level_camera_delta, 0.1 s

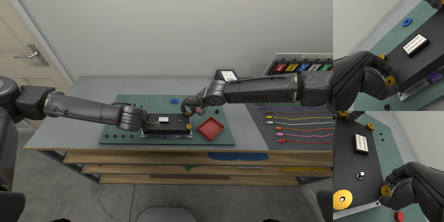R 102 472 396, 1 100 -1, -72 2 69, 19, tips 13 25 104, 20 56 105, 5 56 105, -9 36 47, -18 35 43. L -96 472 323, 1 100 -1, 3 -1 -100, 17, tips 14 -24 104, 20 -52 105, 6 -56 105, -9 -36 47, -18 -35 43. Base. Head 0 49. Camera 561, 0 75 66, 100 0 0

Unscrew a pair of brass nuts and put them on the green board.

R499500502501453501485t501512497i499495499m500493497r500500500l500500500 L501500501500466500485t501490497i499507498m499510496r500500500l501501501 B500500500 E500500
